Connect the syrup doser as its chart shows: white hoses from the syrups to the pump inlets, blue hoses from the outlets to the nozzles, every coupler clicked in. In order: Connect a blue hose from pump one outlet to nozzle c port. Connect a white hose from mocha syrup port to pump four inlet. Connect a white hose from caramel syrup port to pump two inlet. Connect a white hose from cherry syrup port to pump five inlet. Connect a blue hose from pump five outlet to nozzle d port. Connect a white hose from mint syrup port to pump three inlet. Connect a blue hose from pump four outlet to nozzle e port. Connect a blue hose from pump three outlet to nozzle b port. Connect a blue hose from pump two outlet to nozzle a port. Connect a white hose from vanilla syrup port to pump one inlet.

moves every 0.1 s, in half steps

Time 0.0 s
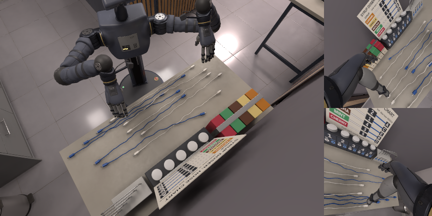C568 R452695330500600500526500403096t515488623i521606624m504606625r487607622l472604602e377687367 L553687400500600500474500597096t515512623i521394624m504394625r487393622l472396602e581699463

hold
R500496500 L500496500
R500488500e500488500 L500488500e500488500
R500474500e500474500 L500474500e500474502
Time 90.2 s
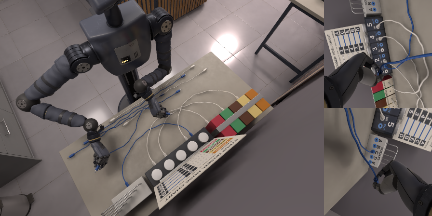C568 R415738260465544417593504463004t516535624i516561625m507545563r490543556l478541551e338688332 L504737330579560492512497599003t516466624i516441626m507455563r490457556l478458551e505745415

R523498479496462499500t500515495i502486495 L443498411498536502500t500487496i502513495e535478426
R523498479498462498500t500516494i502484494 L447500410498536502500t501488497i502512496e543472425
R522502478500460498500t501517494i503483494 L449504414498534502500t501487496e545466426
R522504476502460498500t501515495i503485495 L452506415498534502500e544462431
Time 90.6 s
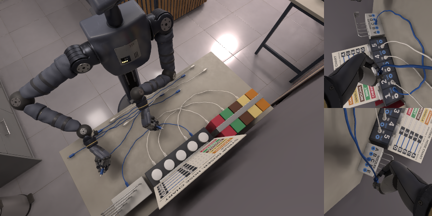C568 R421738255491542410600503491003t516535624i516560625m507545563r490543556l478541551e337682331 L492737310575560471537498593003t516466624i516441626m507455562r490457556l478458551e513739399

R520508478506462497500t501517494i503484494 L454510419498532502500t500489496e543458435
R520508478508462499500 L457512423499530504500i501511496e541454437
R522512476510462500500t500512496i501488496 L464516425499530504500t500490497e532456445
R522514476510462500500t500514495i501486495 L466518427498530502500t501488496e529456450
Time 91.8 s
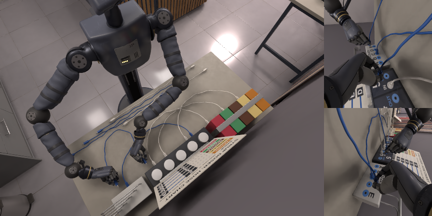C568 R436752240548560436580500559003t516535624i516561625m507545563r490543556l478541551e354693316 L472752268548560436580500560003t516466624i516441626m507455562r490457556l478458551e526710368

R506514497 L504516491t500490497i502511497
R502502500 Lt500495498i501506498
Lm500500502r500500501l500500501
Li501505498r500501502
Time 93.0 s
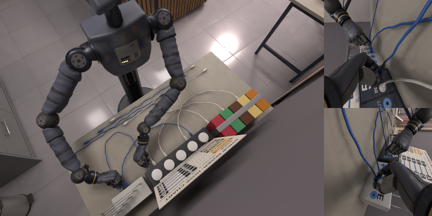C568 R439760236546563438580500560004t516535624i515561625m507545563r490543556l478541551e362698312 L475760263546563437580500560003t516466624i516440626m507455564r490458557l478458551e523711367

R510498490 L508498488i501506498m500500501l501501501
R508498490 L508498488r500500501
R505500495
Rt499509497i501492498 L504500497t499492498i501508498
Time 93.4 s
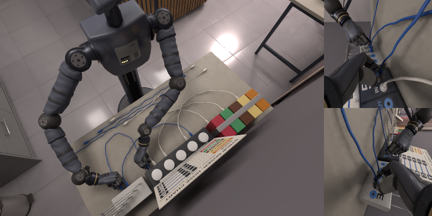C568 R440760235546563438580500560003t516535624i515561625m507545563r490543556l478541551e364698311 L476759261546563437580501560003t517466624i516440625m507455564r490458558l479459552e522710366

Rt499511496i501490497 Lt499489497i502511497r499500499
Rt500512496i502488496 Lt498491497i501509497m500500499l500499499
R503502495t500519493i503481493r500500501 L507502497t499485495i502515495
R506502489t502529486i506471486m499500501 L513502492t500477490i504523490m499500500
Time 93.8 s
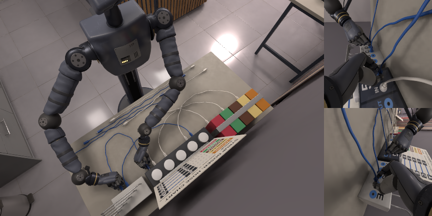C568 R440760234546563438580500560002t516536624i515561625m507545563r490543556l478541551e364699311 L476760261546563437580501560003t517466624i516441625m507455564r490458557l478458552e522710366

R509502482t503534482i507466482 L520502488t502469486i506530486
R510502478t503533483m499500500 L522504486t502467483i506533482m500500499r500499499
R510500478m500500499r500500499 L521504484t502466483i505535481
R512500475 L523504481
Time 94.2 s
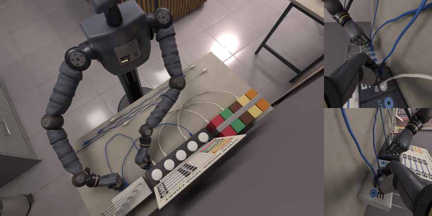C568 R441760232547563438580500561000t517537623i516561625m506545563r490543557l478541551e368699309 L478759260545563437581501559001t517464623i516441625m507455563r490457556l478458551e522709365

R512502477 L525504481t502467483
R510502480
R509502482
L520506488
hold
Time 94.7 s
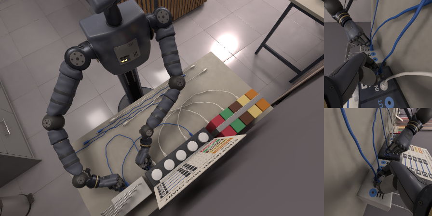C568 R442760232547564439579500561000t517538623i516561625m506545563r490543556l478541551e369700309 L478759259545563437581501559001t518464623i516441625m507455563r490457556l478458551e522708365

R508502486t501519493i503479492 L517504491t500480492i503521491
R503500495500500500500t500502500i500498500 L507500497500500500500t500498500i500502500
R500500500t500499500i500501500 L502498500t500501500i500499500
Rt500498500i500502500 L502498500t500502500i501498500
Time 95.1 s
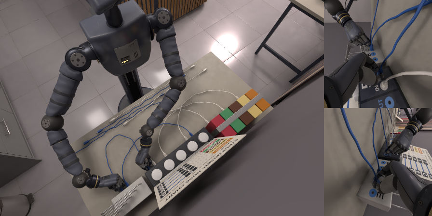C568 R442760232547564439579500561004t517535624i515562625m506545563r490543556l478541551e368699309 L479759259545563437581501559004t519466624i516439626m507455563r490457556l478458551e523709365

R502498500t500497499i500503499 L500498500500500500500t499503499i500497499
R499494504t500497500i500504500 L497496505t499506500i500495500m500500502r500501502l500501501
R492486512500502500500t500498499i500505500 L494486511t498505501i499495500m500500504r500502503
R487472519498504500500t500499500 L494470523i499498500m500500506r500503504l501502505
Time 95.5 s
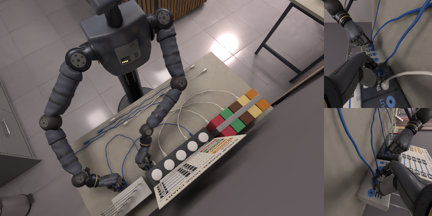C568 R441758233546564438580500560009t517532623i516567625m506545563r490543556l478541551e366698310 L478757260545563437581501558012t517472624i516433626m507456566r490459559l478459553e524709366

R488464523493508497500t499497500i500500501m500499504r500498502l500499502 L497462529500498500500t498502501m500500506r500501506l500500504
R494470523486518490500t499496501i500499500m500498507r500498506l501498505 L503470528502494502500m500500503l500501503
R499480525481526487500m500498507r500500505l500499504 L509476527504490501500t499500500m499500502r500500504l500500502
R499482529478528490500t499498501m500500506r500500503 L514476534505488503500m499500502
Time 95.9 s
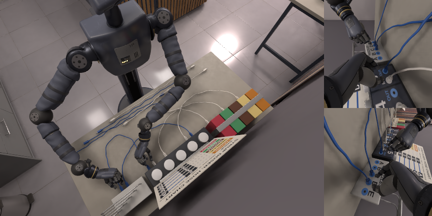C568 R439752238540554425588501548011t516528624i516566625m506543570r490541561l478540555e355695316 L479750267547565440578501562013t515473625i515433625m506456570r490460565l478460557e529708368

R500478533476528490500i499500500m500501504r500500502l500500502 L519476545505484503500r500500502l501500502e531500515
R499476541478530492500m500500502r500500502 L525476558507480505500m500500502
R499478547479530494500m500500502r500500502 L533474569507478505500m500500502
R500478553479532496500r500500502l501500502 L541474580507476505500l500500501
